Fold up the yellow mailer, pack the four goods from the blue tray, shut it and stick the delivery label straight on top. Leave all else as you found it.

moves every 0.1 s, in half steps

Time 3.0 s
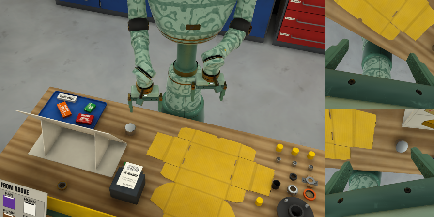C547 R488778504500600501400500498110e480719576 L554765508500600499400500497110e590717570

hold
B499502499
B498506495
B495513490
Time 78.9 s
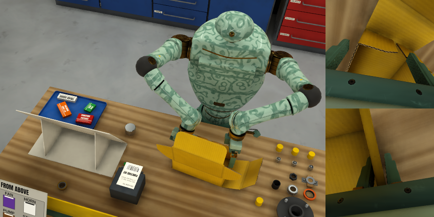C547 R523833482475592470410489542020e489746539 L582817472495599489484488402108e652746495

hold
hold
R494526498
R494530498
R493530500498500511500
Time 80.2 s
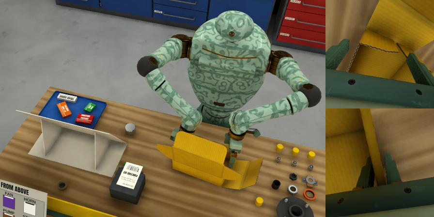C547 R523833482473592471410486541020e490746538 L582817472495599489484488402108e652746495

hold
hold
hold
hold
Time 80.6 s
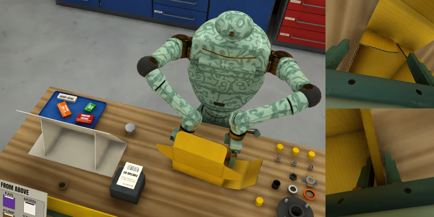C547 R523833483473592471410486541020e490746538 L582817472495599489484488402108e652746495

hold
hold
hold
R495538497489502505500
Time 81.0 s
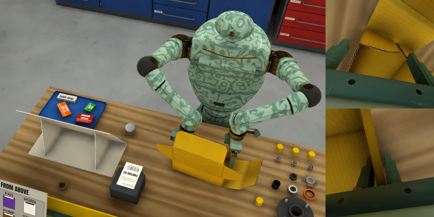C547 R523833483473592472410486541020e490746538 L582817472495599489484488402108e652746495

R496540495486504500500
R498542496482504498500
R497544498482504498500
R498504496502500501500
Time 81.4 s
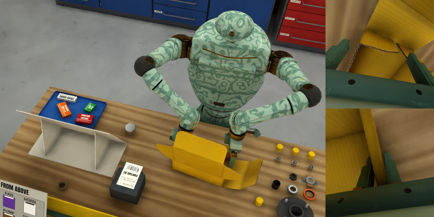C547 R524833482480592466409495542020e486747540 L582817472495599489484488402108e652746495

R496504499
hold
hold
hold
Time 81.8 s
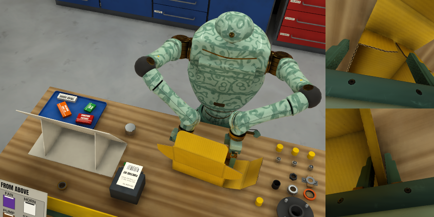C547 R524833481478593470409492541020e488746539 L582817471495599489484488402108e652746495

hold
R497500501
R497494501
hold
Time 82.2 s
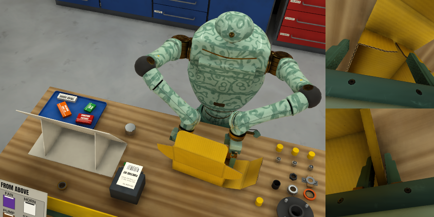C547 R523832481478592469409492542020e488745539 L582817471495599489484488402108e652746495

R500498500
hold
hold
hold
R502510501495500497488 L497480498497504501500
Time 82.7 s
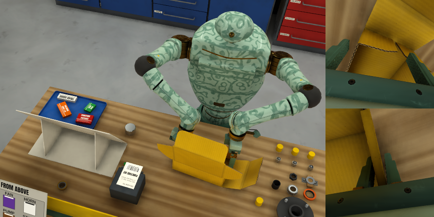C547 R523832481477592468409492542020e488745539 L582817471495599489484488402108e652746495

R503516502491500492500 L495460494494508501500
R502508504 L495452494493508503500
R496502502497500501500 L496458492495510504489
R489502502498494503500 L499470494496520502500
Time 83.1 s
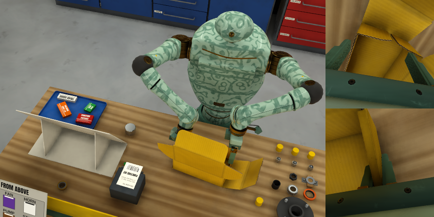C547 R524832481482592464409499542010e485746541 L581808470493599485478484404097e653741497

R479502503498488503500 L503482499497530501477
R472502503499484504500 L504486501499542502500
R473502501499484504500 L506486502499552502478
R478504500498486503500 L509486501499554502500
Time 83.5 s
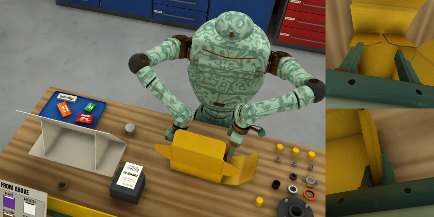C547 R519832482485592463406498533010e480746545 L582805470488598486450482415052e657740498

R483508500498488503500 L509486501499552502488
R487514501 L506488502499544502500
R493518500 L502492501499532502500
R494520501 L500496500500516500500
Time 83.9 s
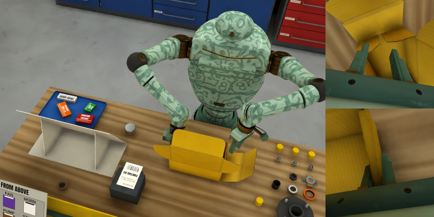C547 R518832482487592462404498528010e478747546 L583802470482598490426480436040e660740498

hold
hold
L498500499500500500500
L502500497500502500495
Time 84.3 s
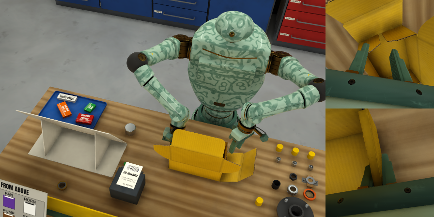C547 R518832482487592462404498528010e478747546 L583802470482598490424480438040e660740498

L515498488494516501500
R496520499 L529496479488532504491
L544492472483546508500
L558492464478554511493
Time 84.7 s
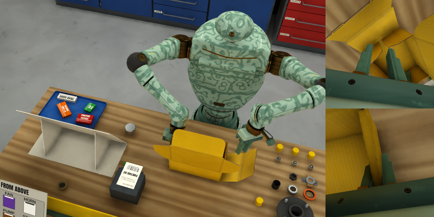C547 R518832482487592462404498528010e479747546 L591800465475596486412472463020e668742500

L577496461479550517500
L591506462484538523500
L592522471493516532500
L581542480504498537500
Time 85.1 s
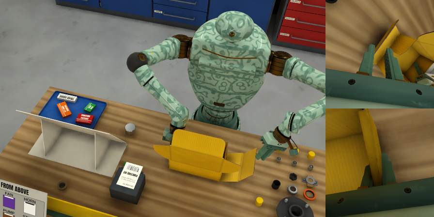C547 R518832482487592462404498528010e478747546 L610803459453587484414451485020e691752508

L539566493510496536500
L492580502512502532504e515554506
L444552508513514528500
L414512512509522526512
